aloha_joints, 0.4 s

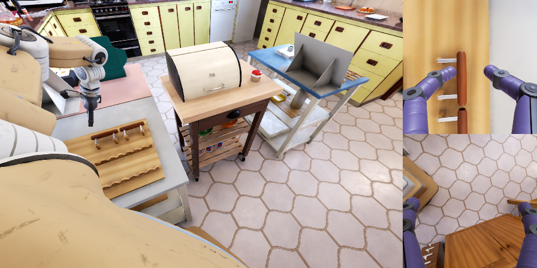R joints 37 127 15 138 -69 47 -162, 246 -375 434, 42 11 -90, 64 -74 21, 126, tips 0 -74 146, 0 74 147. L joints 112 70 -141 59 -81 -1 -40, 213 731 142, -32 32 -89, 49 86 13, 35, tips 0 26 146, 0 -26 146. Torso joints 544. Base. Head 34 49. Camera 80 45 611, 54 37 -75, 56 -83 0
[1.950, 1.216, -2.463, 1.029, -1.422, -0.015, -0.701, 0.28, 0.000, 0.026, 0.146, 0.000, -0.026, 0.146, 0.644, 2.220, 0.267, 2.400, -1.197, 0.823, -2.831, 1.00, 0.000, -0.074, 0.146, 0.000, 0.074, 0.147, 0.544, 0.000, 0.000, 0.000, 0.600, 0.850]

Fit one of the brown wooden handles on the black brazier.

[1.664, 1.182, -2.299, 1.002, -1.302, -0.018, -0.637, 0.28, 0.000, 0.027, 0.146, 0.000, -0.025, 0.146, 0.646, 2.219, 0.265, 2.403, -1.197, 0.822, -2.830, 1.00, 0.000, -0.074, 0.146, 0.000, 0.074, 0.147, 0.545, 0.000, 0.000, 0.000, 0.599, 0.850]
